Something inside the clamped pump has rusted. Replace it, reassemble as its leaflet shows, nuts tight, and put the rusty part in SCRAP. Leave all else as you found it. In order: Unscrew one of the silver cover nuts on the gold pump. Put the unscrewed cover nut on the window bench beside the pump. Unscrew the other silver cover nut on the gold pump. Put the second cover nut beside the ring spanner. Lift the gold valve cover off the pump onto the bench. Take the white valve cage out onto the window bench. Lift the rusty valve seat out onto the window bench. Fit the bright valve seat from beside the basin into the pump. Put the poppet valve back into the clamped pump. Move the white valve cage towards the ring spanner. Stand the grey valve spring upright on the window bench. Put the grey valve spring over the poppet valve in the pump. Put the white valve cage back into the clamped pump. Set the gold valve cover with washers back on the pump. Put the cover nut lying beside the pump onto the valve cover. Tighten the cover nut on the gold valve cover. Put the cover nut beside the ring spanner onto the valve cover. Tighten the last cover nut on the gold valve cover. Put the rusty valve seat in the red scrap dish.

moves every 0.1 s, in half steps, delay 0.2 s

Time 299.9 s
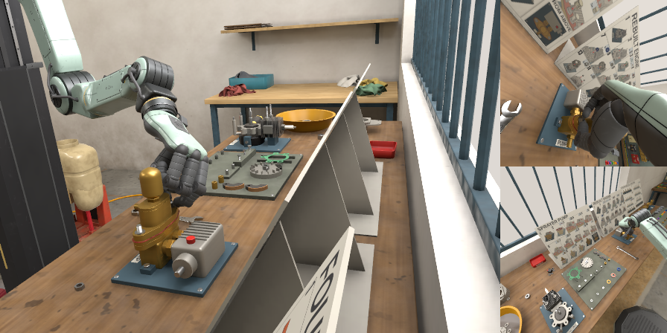C518 R464572409470585457580498440001t522540629i525569631m508552590r487548579e390532504

Rt501505499m500500498r500500499
Ri501497498m500500497r500500498
Rt501505499r500500497
Ri501495498m500500498
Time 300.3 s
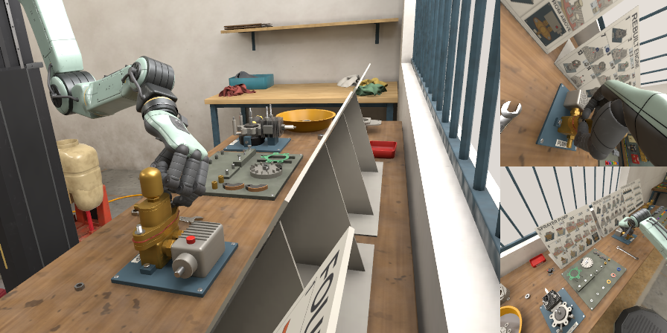C518 R464572409470585457580498440001t522540629i525567630m508553588r487548578e390532504

Rt501506498m500500498r500501498
Ri501494497m500500498
Rt501507497i501493497m500500498r500500498
Rt501508496
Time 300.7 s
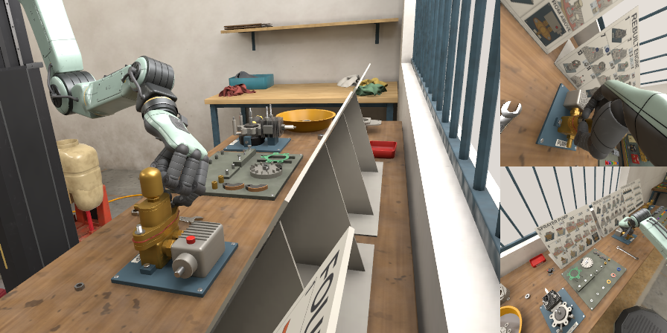C518 R464572409470585457580498440001t522540629i525567630m508553585r487549576e390532504

hold
Rt501509495i501492496m500500499
hold
R500500500502492499500t501510495i502491496m500500499r500501499
R498500501506478498500
R498500501507468495500t502512494i502490495m500500499r500501499
R498500501507464495500
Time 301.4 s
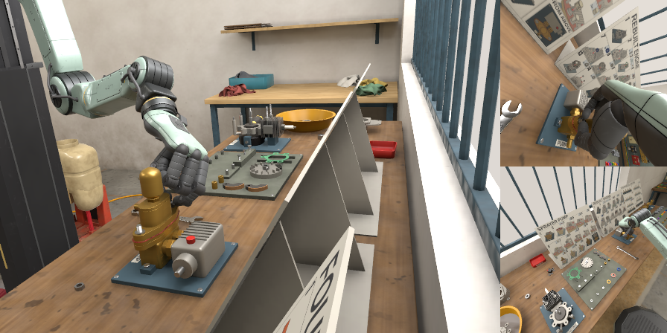C518 R464572409473586456583498444000t522540629i525567630m508553583r487549574e389533504

R497500499509462496500t502513493i501489494m500500498r500500499
R497500499507462497500
R499500498507462497500t502514493i502488494r500500499
R499500498508462499500
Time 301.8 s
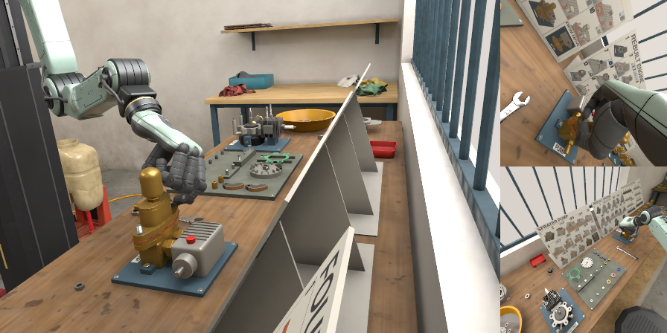C518 R465572409488589456595498469000t522540629i525567631m508553581r487550573e385533503

R499502498506464499500t503515492i503487493m500500499r500500499
R499502498506464499500
R499502498506462499500t503517491i502486492r500500499
R498504501507462501500
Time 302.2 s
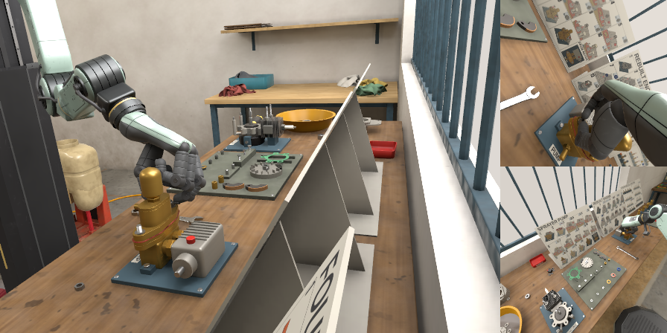C518 R465572409501591459600498497000t522540629i528566631m508553580r487550572e386532497

R500504500507470501500t504518490m500501499r500501499
Ri500485491
hold
R501502497500500500500t505519489i501484490m500500499r500500499
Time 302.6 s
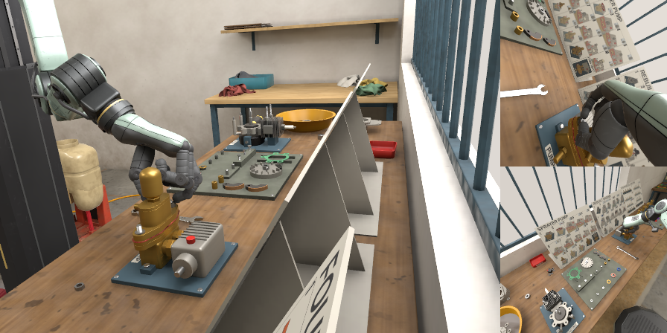C518 R465572409510593464598497521000t521541629i527566631m508553579r487551571e387530492

hold
Rt505520488i502483489m500500499r500500499
R502500499
Rt505522488i503482488m500500499r500500499
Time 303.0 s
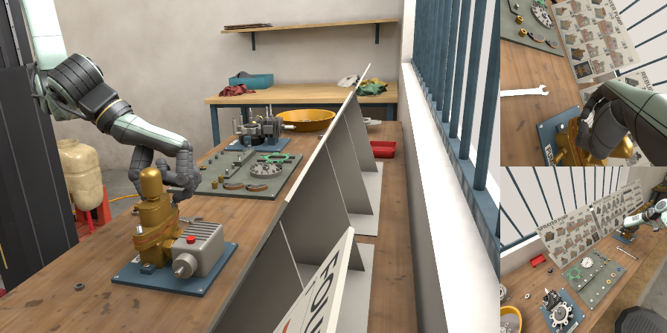C518 R465572410510593464598497521000t521541629i526566631m508554578r487551570e387530491

hold
Rt506523487i504481487m500500499r500501499
R500500500
Rt506524485i504480486m500500499
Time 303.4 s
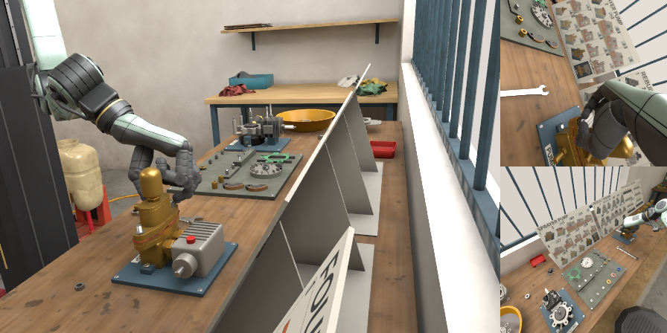C518 R465572410510593464598497521000t521541629i525566632m509554577r487551569e387530492

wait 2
Rt505518490i503484490r500500499
Rt502506497i501494497r500500499
Rt500499500i499500500r500500501
Ri500501500r500500501
Rt500499500i500502500
Rt500498500i500502500
Rt500497500i499504500m500500502r500499501
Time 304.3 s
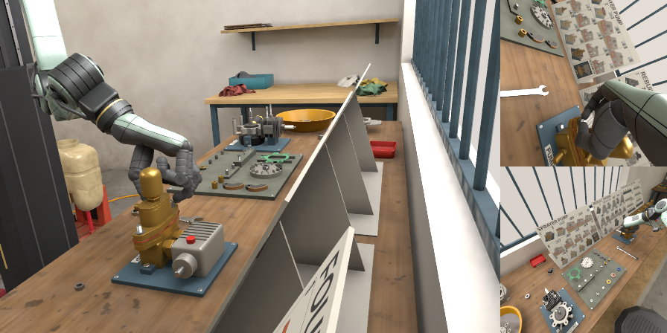C518 R465572410510593464598497521002t521540629i525568632m509554576r487552568e387530492

Rt501494499i499508499m500499506r500498505
Rt501495500i499508499m500500507r500497508
Rt501498500m499500507r500498508
Rt500501500m499500507r500499505
Rt500502500r500500503
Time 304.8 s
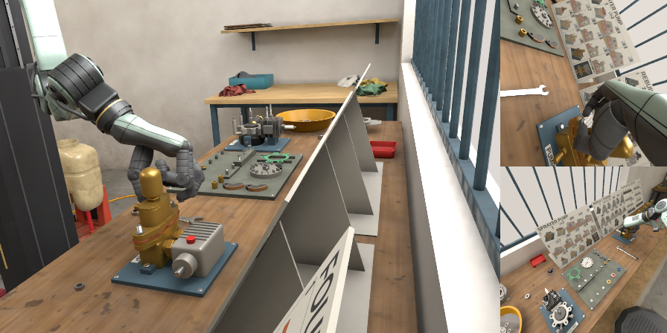C518 R465572410510593464598497521011t522534629i524576631m508553583r487549575e387530492

hold
Rm500500501r500500501
R500498500m500500501
R502488499
R501474497
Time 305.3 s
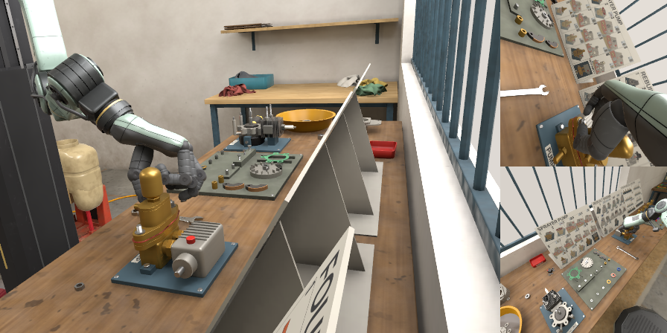C518 R465572410510593464598497521010t522536629i523577631m508553589r487548579e387530492

R501468497
R500470500
R500482500
R500494500
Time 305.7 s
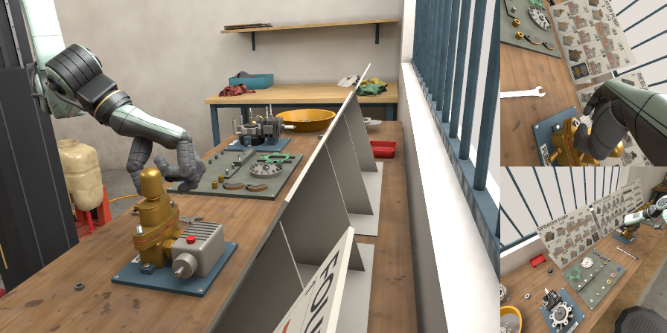C518 R466566409510593464598497521010t522536629i523577631m508552589r487548579e387529491

hold
hold
Rt500499501i499501502
Rt501492509i498511512
Rt501477519i496528519
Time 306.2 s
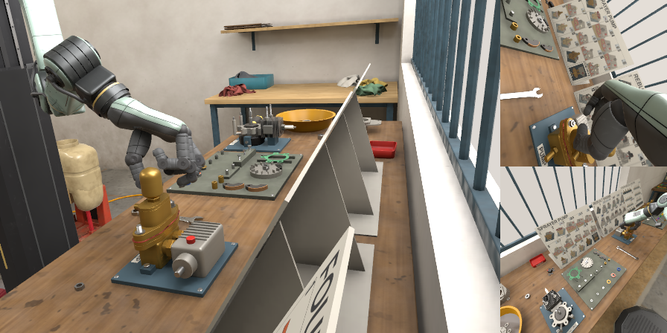C518 R466565409510593464598497521010t522536629i523578631m508552589r487548579e388529490

Rt501464518i497539514
Rt498465509i499532504
Rt497476500i501515499
Rt497488497i501506498
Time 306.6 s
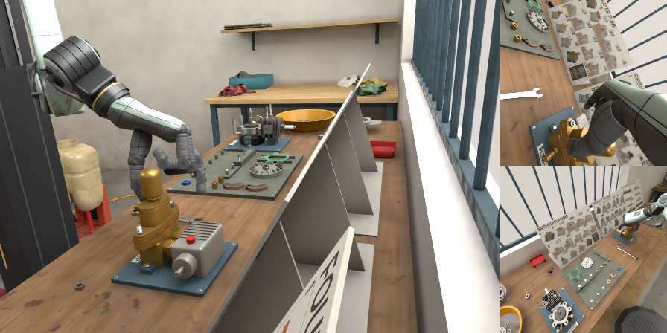C518 R466565409510593464598497521067t522499650i519619650m508553589r487548579e388529490

Ri500502499
hold
Rt500505501i500499500
Rt500509501i500497500
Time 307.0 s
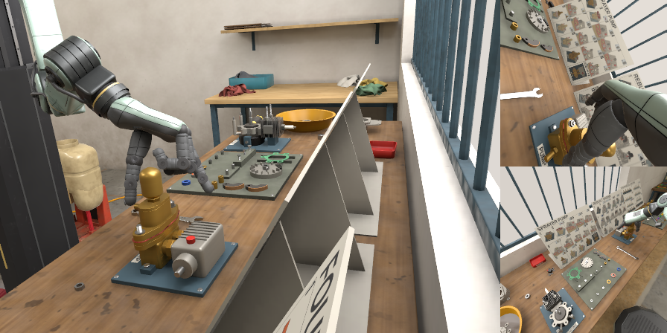C518 R466565409510593464598497521079t520488647i520620650m508553589r487548579e388529490

R500500500498502501500t500512501i500495499
R499498503496506500500t499511501i499495499
R500498504493508499500t500511500i500495498
R498502505493508499500t500511500i500494499
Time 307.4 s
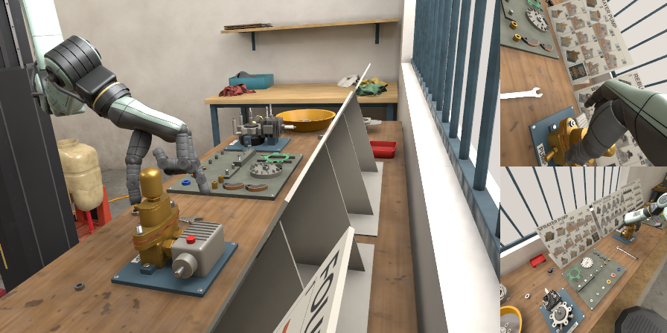C518 R466565409510592463598498519063t520500649i520612651m508553589r487548579e387530492

R499500503491510500500t500511500i500492500
R500502504491510500500t500511500i500490500
R500502504491510500500t500510500i500490500
R499500503491512500500t500510500i500490500
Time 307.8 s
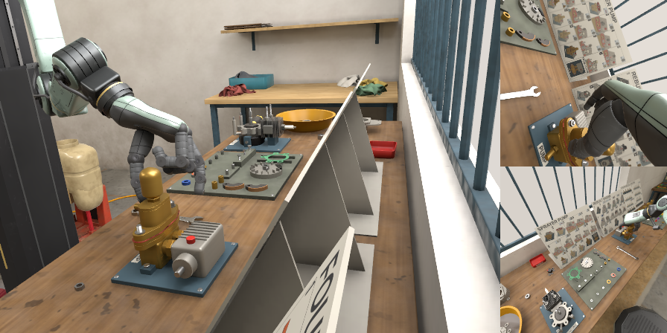C518 R465565410507590457599498512044t519514649i520602650m508553589r487548579e385531496

R500500504493512499500t500509500i500490500
R500500504493510499500t500509500i500489500
R498500505490510498500t500509500i500489500
R498500505490510498500t500509500i501489500
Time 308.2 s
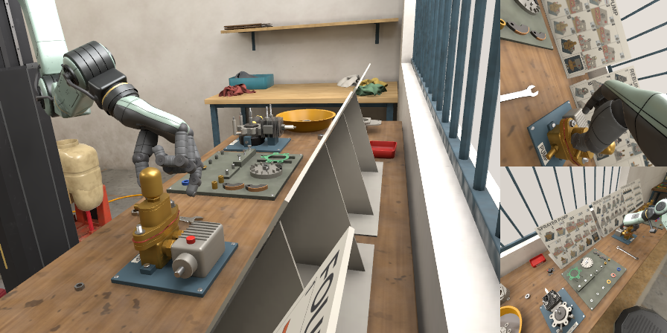C518 R465565410504587451600498503026t520526649i520589650m508553589r487548579e384533501

R500500504491510500500t500503500i500494500
R499502503493508499500t501511497i502488497m500500498r500500499
R501506502495506498500t500501500i500499500m500500501r500500501
R501510502496504500500t500502501i500498501m500500501r500500501
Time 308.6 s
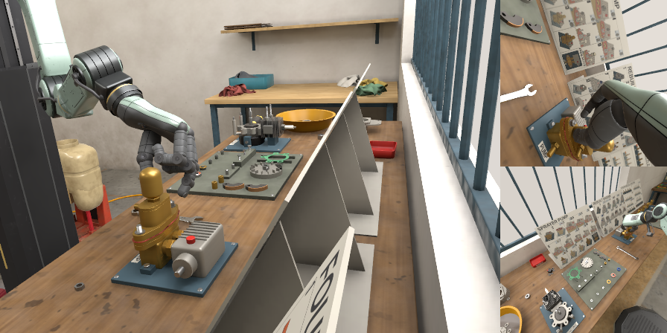C518 R464565411501584445600496496011t520535648i521577649m508553589r487548579e382534505

R499512503t499498501i499503501m500500501
R498512501t501516495i502484495m500500498r500500498
R500512500t500502500i500499500m501500500r500500499
R500510500t501511497i501490497m500500498r500500498
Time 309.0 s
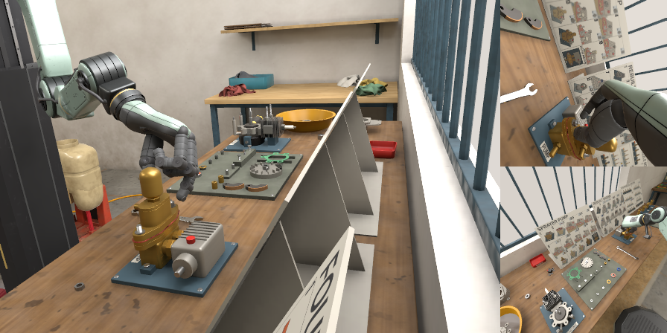C518 R464567411500583444600496495004t520540648i521573649m508552589r487548580e381534507

R499508498t501513496i502488496m500500496r500500496
R498504486t500493502i499505502m499500501r500500501
R497504468t500489503i498510503
R498506470t499487503i498511503
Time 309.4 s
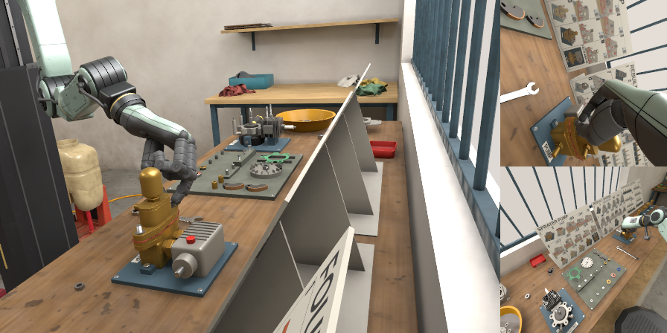C518 R464568410500583444600496495000t520545647i522568648m508552586r487548577e381534506

R498506481t496491502i499504501m500500501
Rt495494501i500500499
Rt495499500i500499500
Ri500499500
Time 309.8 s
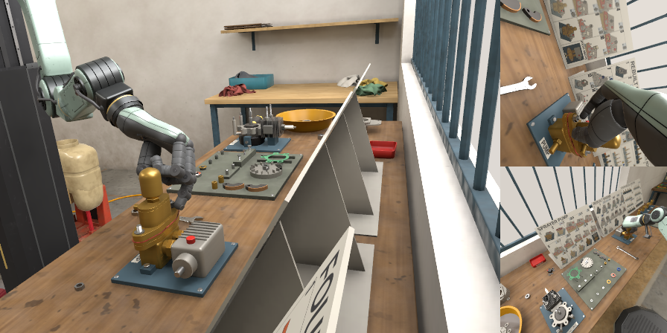C518 R464569407500583444600496494013t522532650i521576650m508552590r487548579e382534504

R502500495t495503499
Rt495504499
Rt495506499
R500500496t495507499
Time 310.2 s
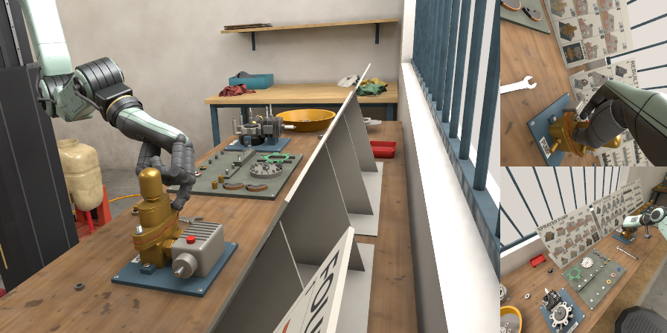C518 R464569407500583444600496494014t521531650i521575650m508552590r487548579e382534504

R489500496t495507498
R478498499t495508498
R483498531
R499500572t499504499
R528502564t503500500i501495499
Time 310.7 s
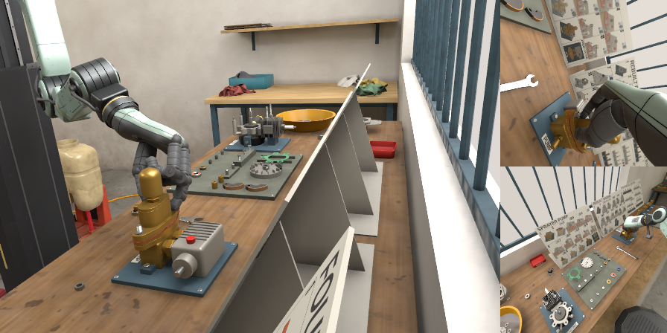C518 R461569408500583444600496494009t516538648i520579651m508552590r487548579e380535507

R554502525t504498501i501493498
R546500465t503497501i500499500
R514502422
R470500435
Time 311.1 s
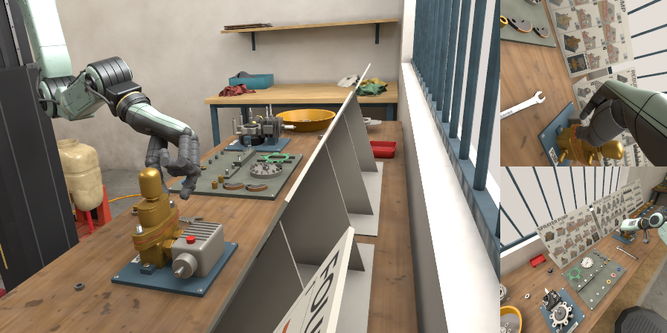C518 R468568417500582443600496495006t519538648i521574650m508552590r487548579e382534507

R444506465t491508499
R456508525t494508498
R490502572t495504499
R526500565t499500500i501496499
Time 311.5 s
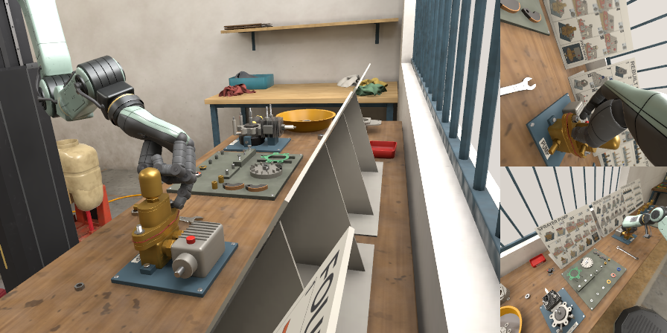C518 R461569408500583444600496494009t520536649i520578651m508552590r487548579e380535507

R552500525t501499500i501492498
R546500465t502499500i500499499
R514504422
R470500437
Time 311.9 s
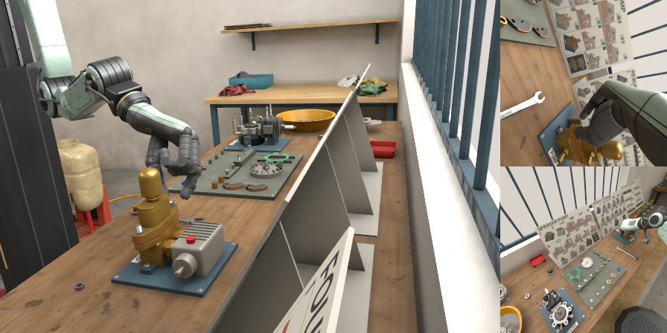C518 R468568417500582443600496495006t518538648i521574650m508552590r487548579e382534507

R444504467t491509499
R456508525499500498500t494508499
R489502570
R526502565t500501500
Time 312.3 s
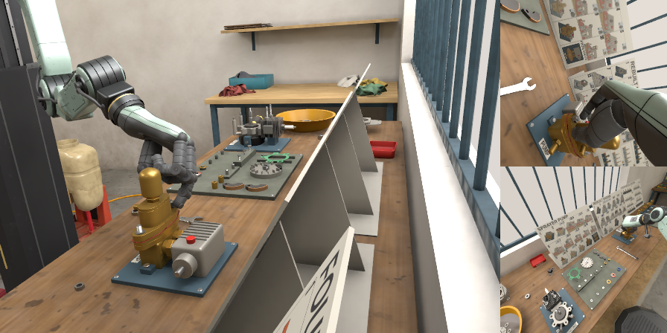C518 R462568408500583444600496494008t520537649i521576650m508552590r487548579e380535507

R553502527t501499500i501494499
R544500466
R512502421t501499500
R470500435
